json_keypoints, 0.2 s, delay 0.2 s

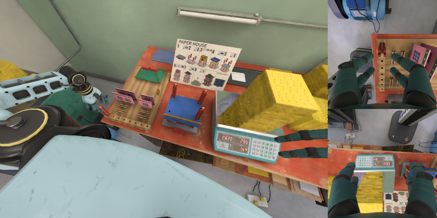R 302 -281 1196, 0 0 -100, -21 98 0, 112, tips 19 -66 131, 19 66 131, -19 66 131, -19 -66 131. L 255 491 947, 0 0 -100, 99 14 0, 37, tips 19 26 131, 19 -26 131, -19 -26 131, -19 26 131. Base. Head 25 60. Camera 112 29 1476, 45 21 -87, 43 -91 0
{"right": {"points": [301.9, -280.7, 1315.8, 315.8, -345.1, 1195.8, 287.6, -216.4, 1195.8], "thumb": [18.6, -65.9, 131.1], "index": [18.6, 65.8, 131.2], "middle": [-18.6, 65.7, 131.2], "ring": [-18.6, -65.7, 131.2]}, "left": {"points": [255.0, 491.1, 1066.6, 283.1, 495.3, 946.6, 227.1, 487.1, 946.5], "thumb": [18.5, 26.4, 130.6], "index": [18.6, -26.3, 131.2], "middle": [-18.6, -25.8, 131.0], "ring": [-18.6, 26.2, 131.4]}, "base": [0.0, 0.0, 0.000], "head": [0.439, 1.047]}

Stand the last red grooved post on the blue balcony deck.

{"right": {"points": [302.0, -280.7, 1315.8, 315.9, -345.0, 1195.8, 287.7, -216.4, 1195.8], "thumb": [18.6, -65.8, 131.2], "index": [18.6, 65.7, 131.2]}, "left": {"points": [255.7, 489.3, 1067.0, 283.8, 493.4, 947.1, 228.1, 485.3, 947.0], "index": [18.6, -26.0, 131.1], "middle": [-18.6, -26.1, 131.1], "ring": [-18.6, 26.3, 131.4]}, "base": [-0.2, -0.1, 0.000]}
